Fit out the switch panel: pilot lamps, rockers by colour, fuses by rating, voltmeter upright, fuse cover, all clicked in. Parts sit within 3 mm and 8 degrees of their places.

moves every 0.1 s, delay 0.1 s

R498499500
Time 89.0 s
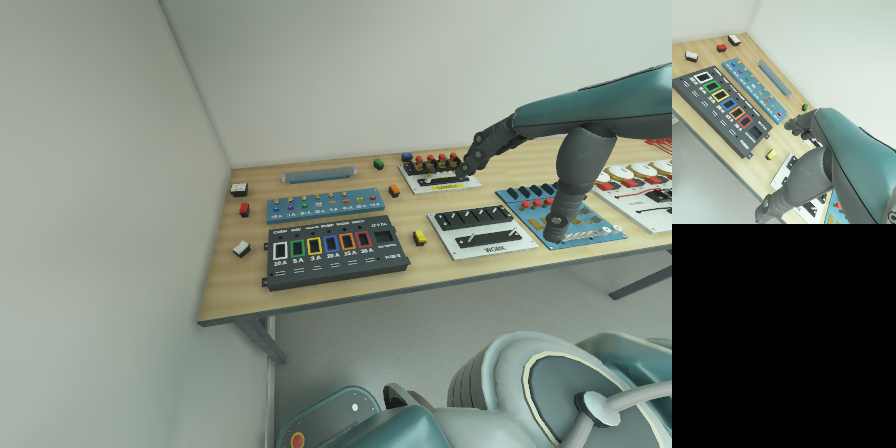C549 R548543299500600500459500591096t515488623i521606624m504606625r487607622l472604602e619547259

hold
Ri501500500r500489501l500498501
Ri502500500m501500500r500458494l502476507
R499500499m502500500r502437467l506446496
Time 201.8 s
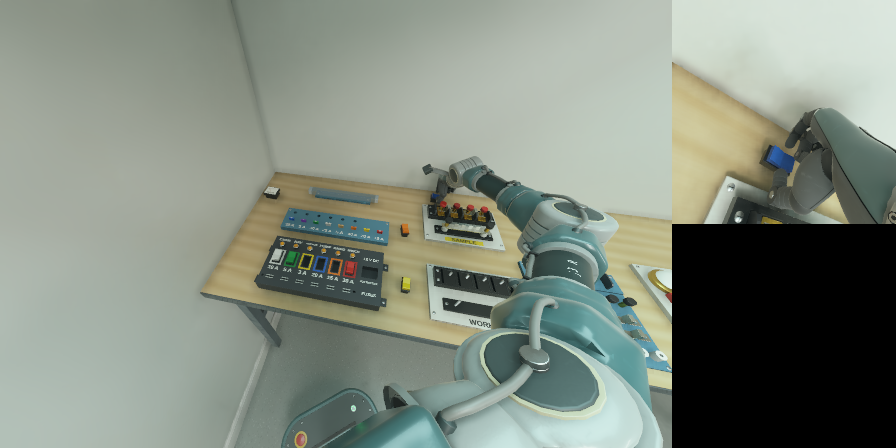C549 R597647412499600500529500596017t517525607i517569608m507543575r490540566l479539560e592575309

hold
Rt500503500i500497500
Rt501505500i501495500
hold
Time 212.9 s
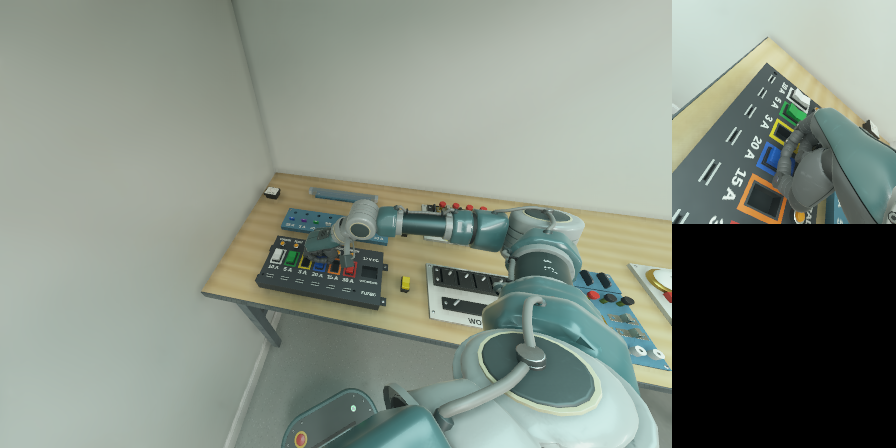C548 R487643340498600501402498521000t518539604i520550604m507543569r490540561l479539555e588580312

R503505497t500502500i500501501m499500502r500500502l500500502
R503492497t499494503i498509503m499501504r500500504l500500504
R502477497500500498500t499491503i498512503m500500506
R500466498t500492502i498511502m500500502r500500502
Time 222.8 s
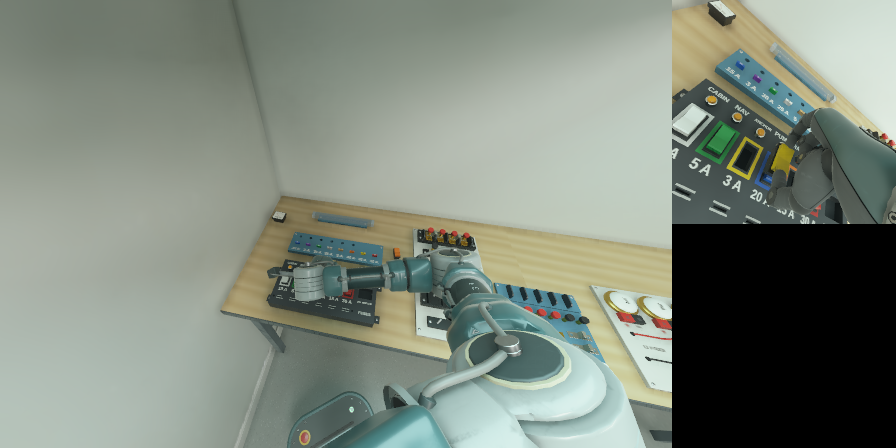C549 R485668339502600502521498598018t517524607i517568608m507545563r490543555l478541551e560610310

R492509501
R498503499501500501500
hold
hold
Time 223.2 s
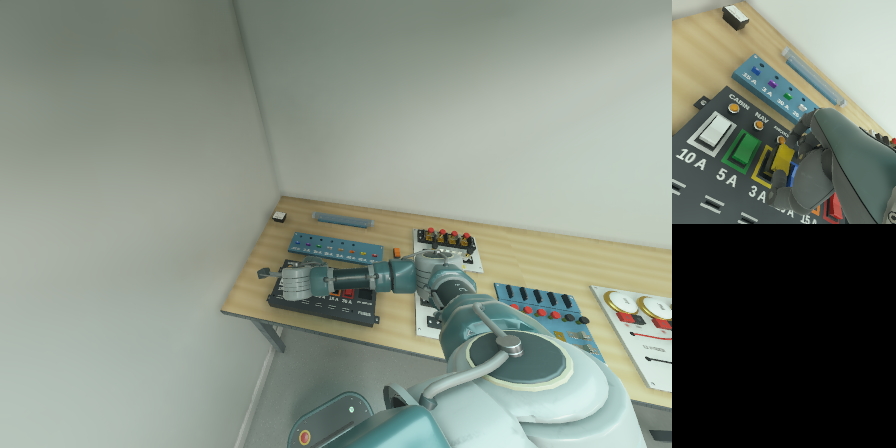C549 R479672340502600502521498598018t517524607i517568608m507545563r490543555l478541551e555612310

R500503499499500501500
R500507498498501502500
R500507498
R500506499
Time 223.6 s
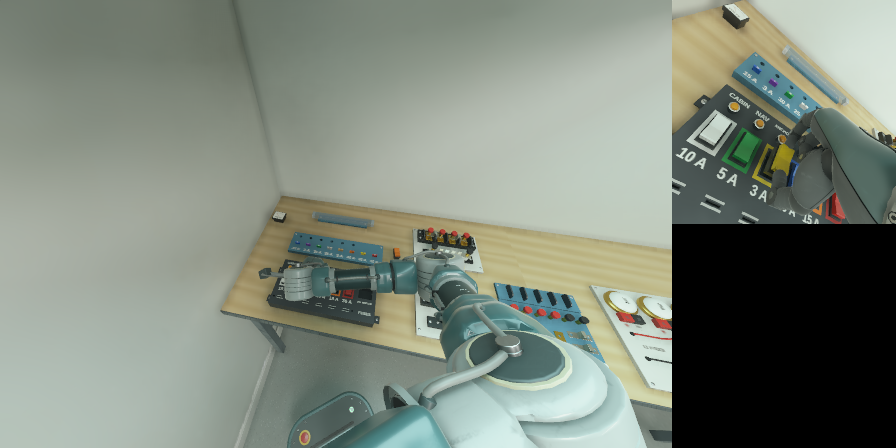C549 R479673340500600500521500598018t517524607i517568608m507545563r490543555l478541551e556612309

R499505499
R499505499
R500503499
hold
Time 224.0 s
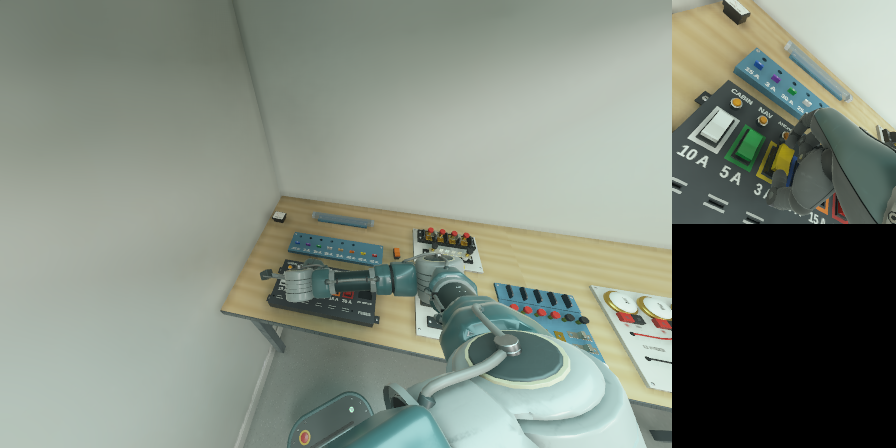C549 R479676340500600500522500598018t517524607i517568608m507545563r490543555l478541551e555613308

hold
hold
R500505499
R499509499
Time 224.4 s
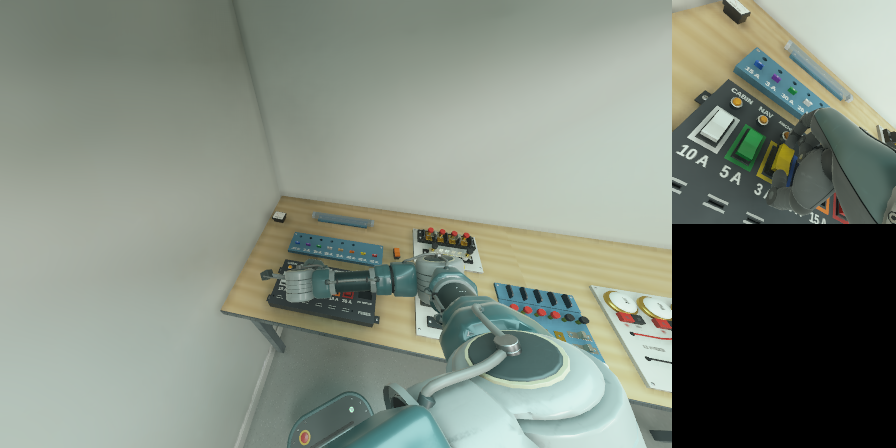C549 R479676340500600500522500598018t517524607i517568608m507545563r490543555l478541551e555613308

R499508498
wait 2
Rt500505498i501494497
Rt500501500i500499500
Rt500499500i500501500
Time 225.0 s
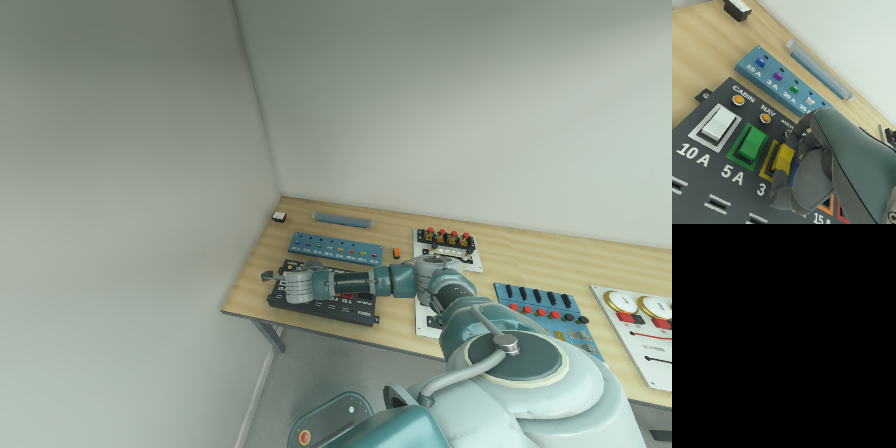C549 R479678340500600500522500598018t517524607i517568608m507545563r490543555l478541551e555614308

Rt500498500i500502500
Rt500497500i500502500
Rt500496500i500503500
Rt498493501i499508501m500499504r500498504l500500502
Rt498493501i499509501m500498507r500499503l500499503
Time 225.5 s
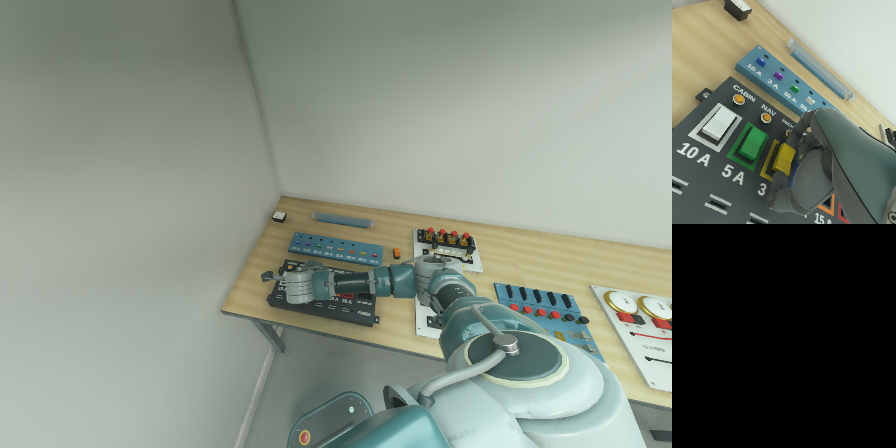C549 R479678340500600500522500598022t517521606i517570607m507545563r490543556l478541551e555614308

Ri499507500m500499509r500498507l500498506
Rt501501499r500499504
R500497500t501503499i499503500m500501504l500500503
R500491500r500500502l501500502
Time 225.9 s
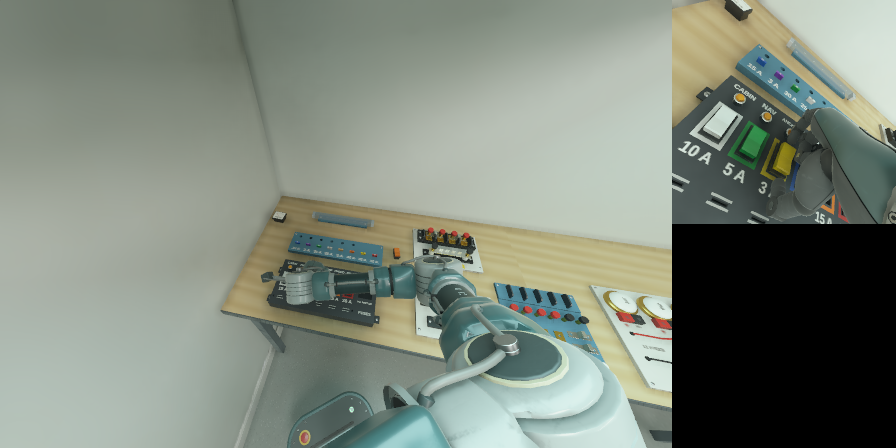C549 R479678340500600500521500598029t515516607i516577607m507543572r490541562l478539557e555614308

R499489496i500500501m500500502
R497492488500500499500i500498500r500500502
R496497482i500497500r500500502l500500501e497501501
R496500481e497503499
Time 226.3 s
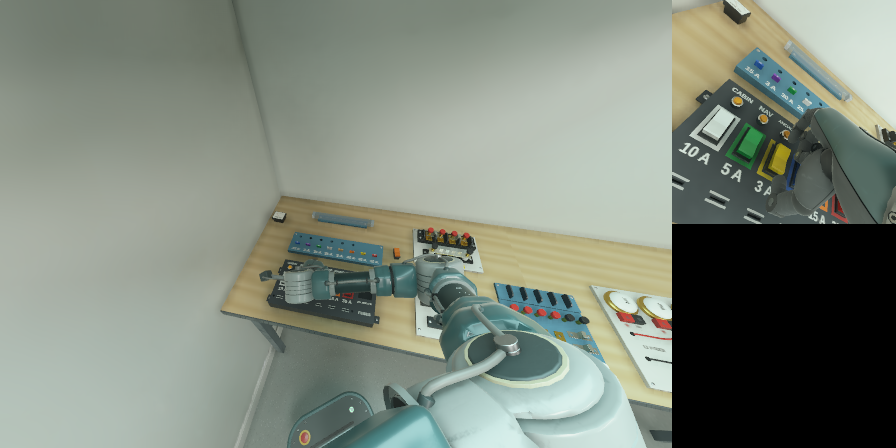C549 R479675337501600500522500598027t516518606i516577608m506543574r490541564l479539559e554614308

R497503486i500499500r500500502
R498506492499500500500
R499510497
R499514498
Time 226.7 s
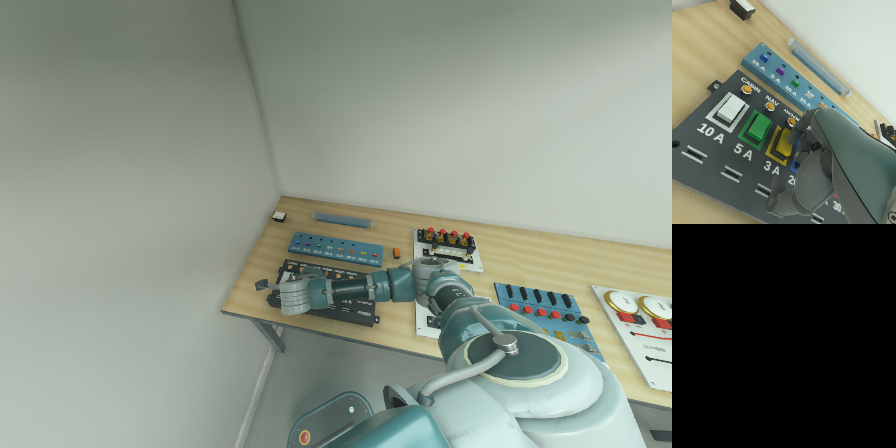C549 R478676333501600500522500598026t516518606i516575607m506543574r490541566l478539559e554615307

R500519497
R500523496
R499521496i499501504
Ri499503506
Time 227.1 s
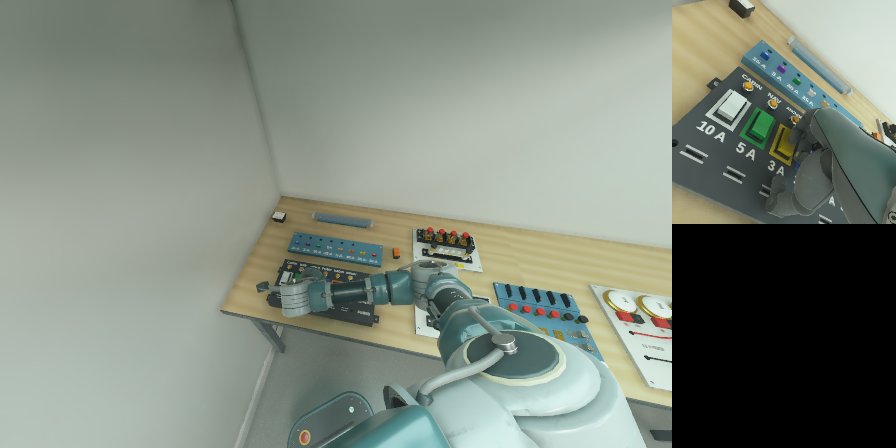C548 R477680335500600503522497597026t516518606i517574602m506543574r490541566l478539559e552617307

Ri498503508
Ri498503509
Ri498504510
R499515495i498505511
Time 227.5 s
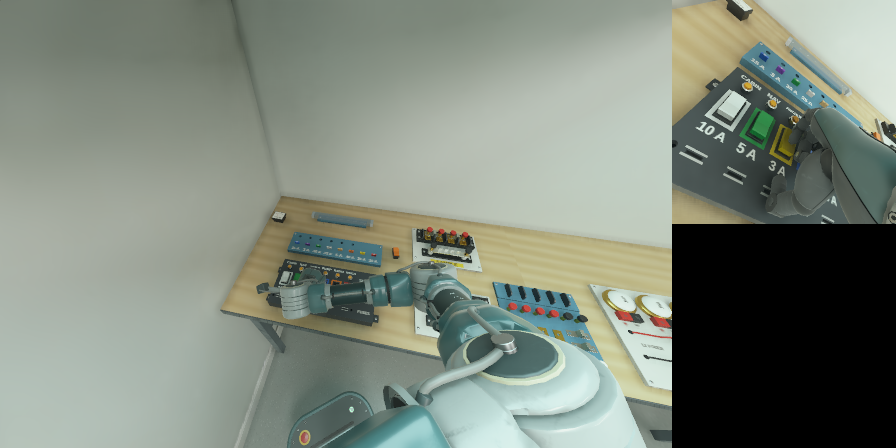C548 R477680335500600505523496597026t516518606i517574602m506543574r490541566l478539559e552617307

R499509496
R500503496i498504509
R501497497e504494505
R508493501
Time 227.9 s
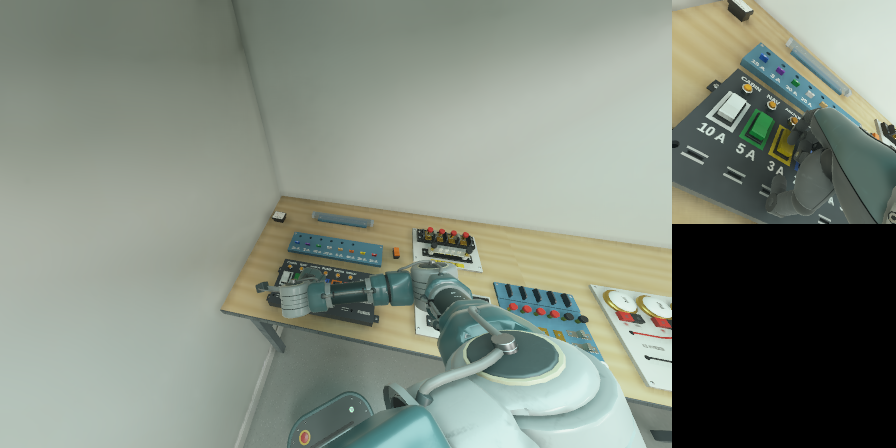C549 R477678334500600503522497597026t516518606i516575608m506543574r490541566l478539559e553616307

R519489508498499499500
R532488515499498500500i500502500
R542492520i501499496
R548498523500498500500i501498495e543474499
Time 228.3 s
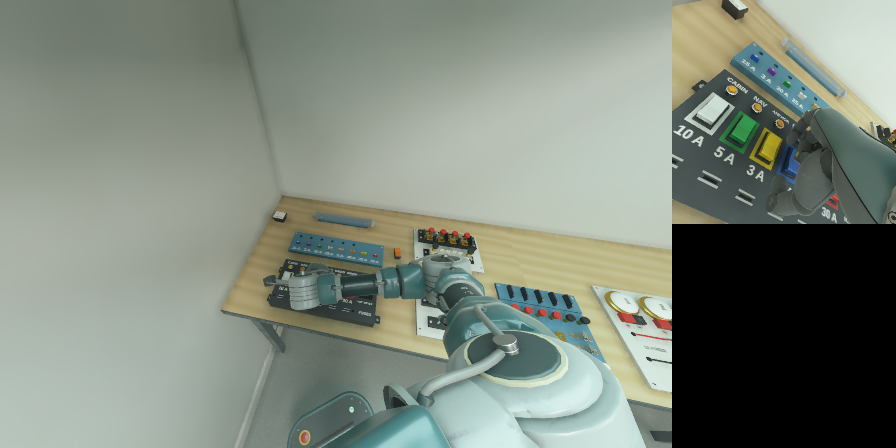C549 R488673337501600500520500598028t516518606i515578613m506543574r490541566l478539559e566609307

R549500525500498500500i501498496e542472498
R549500525500498499500e539472496
R548500525500498499500e536474493
R548500524500498500500e534472492
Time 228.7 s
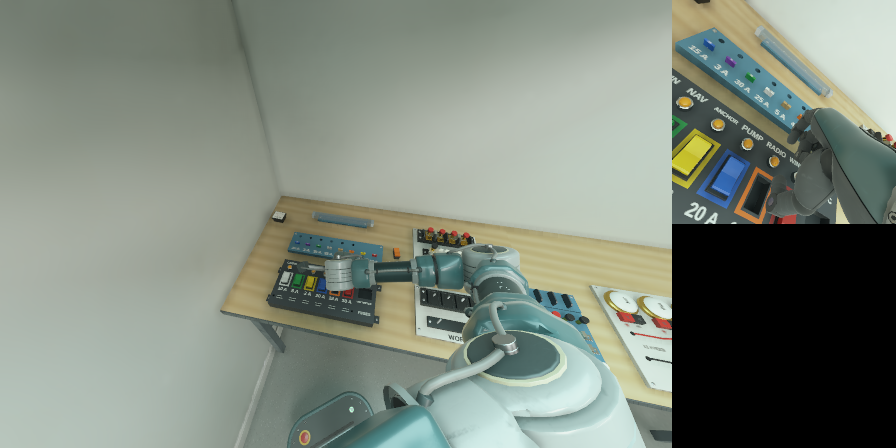C549 R505673347501600500518500598027t516518606i516576608m506543574r490541566l478539559e578601307

R549500524501498500500e531472491
R550500525501498500500e527473491
R549500525500498500500
R549500525500498500500
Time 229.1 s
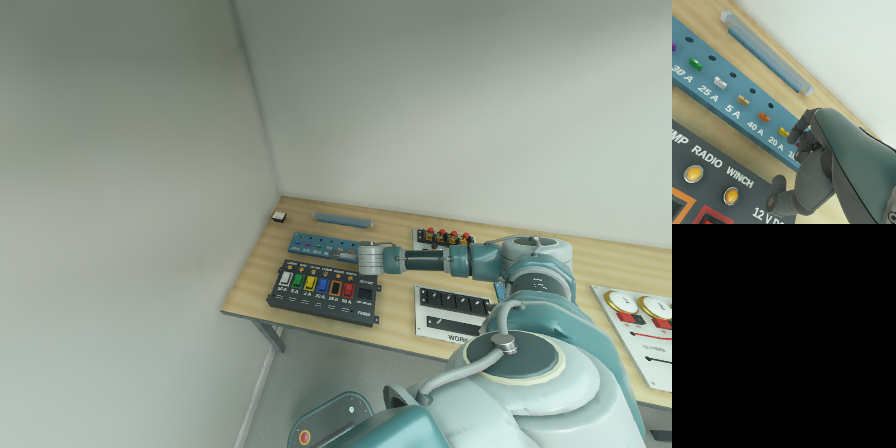C549 R529673359501600501514499599027t516518606i516576608m506543574r490541566l478539559e593587302

R549500524
R548501523501498500500
R545502522
R536505518501499499500
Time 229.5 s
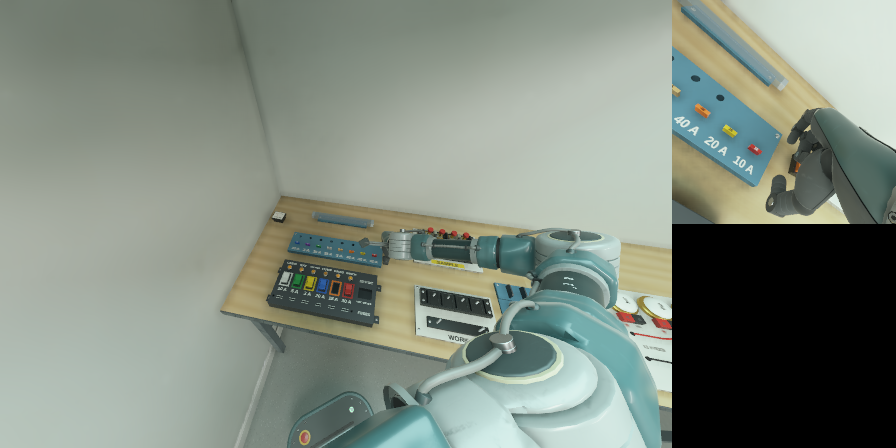C549 R547674369501600501512499599027t516518606i516576608m506543574r490541566l478539559e598581300

R523509512
R512509506500499500500
R504505501
hold
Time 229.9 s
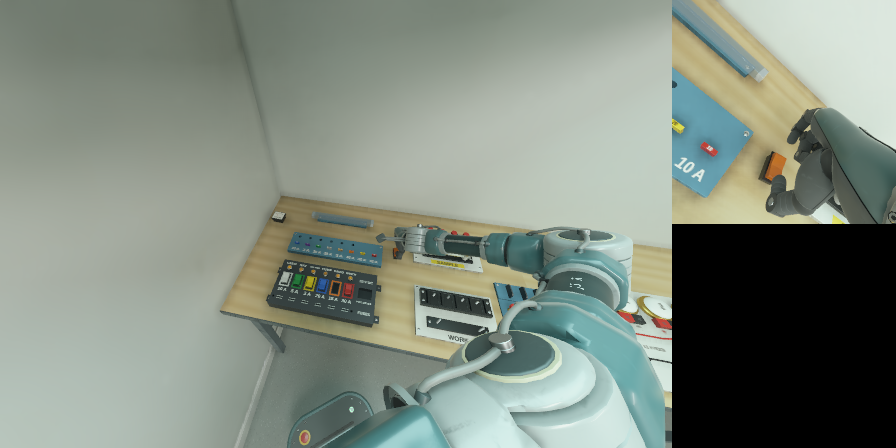C549 R558677375501600501510499599027t516518606i516576608m506543574r490541566l478539559e599580299

hold
hold
R500502497
R502505496500499500500
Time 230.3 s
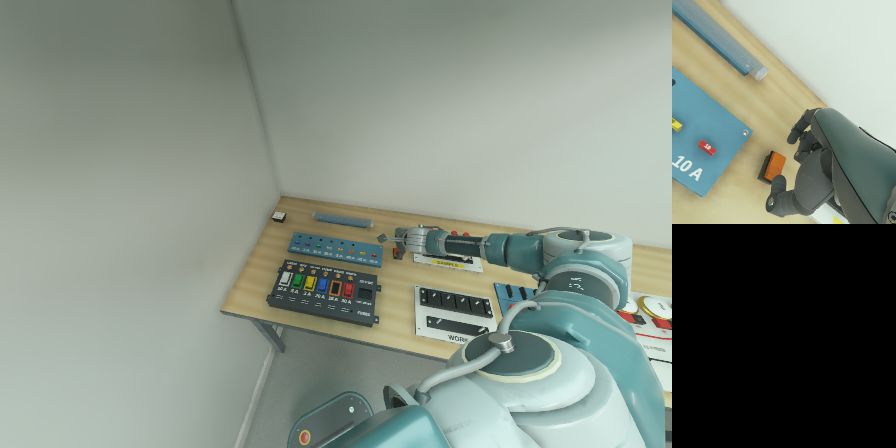C549 R558677375501600501510499599027t516518606i516576608m506543574r490541566l478539559e599580299

R502507496500498500500
R501508497
R500509498
R499509498
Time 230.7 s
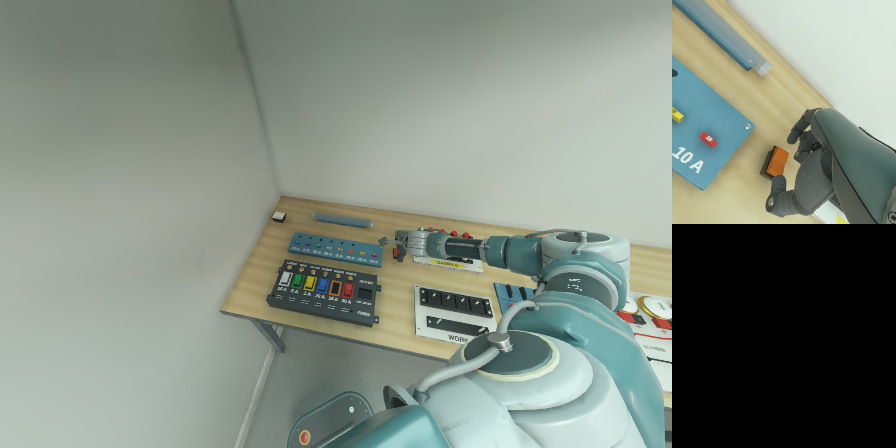C549 R559680374501600501508499600027t516518606i516576608m506543574r490541566l478539559e599581298

hold
R500501499
hold
hold
